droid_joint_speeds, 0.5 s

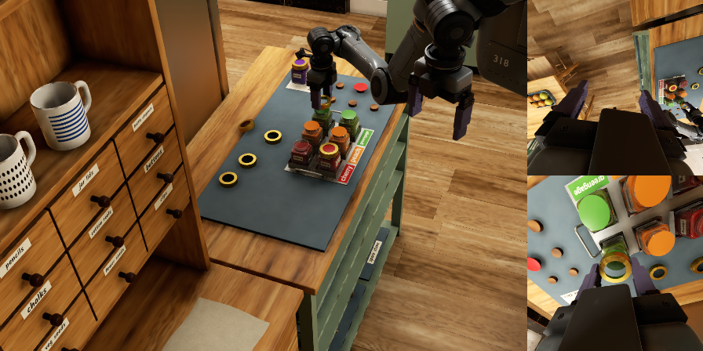R joints 5 18 113 76 -83 -101 -132, 20 -683 129, 1 0 -100, 97 23 0, 55. L joints 152 1 -115 115 -38 45 -147, 316 -54 553, 0 0 -100, 0 -100 0, 94. Torso joints 665. Base. Camera 1156 522 1333, -44 -60 -67, -76 65 -8

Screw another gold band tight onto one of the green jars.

[-0.21, -0.06, -0.24, -0.05, 0.18, 0.29, -0.78, 0.54, 0.00, 0.00, 0.00, 0.00, 0.00, 0.00, 0.00, 0.00, 0.001, 0.000, 0.000, 0.000]
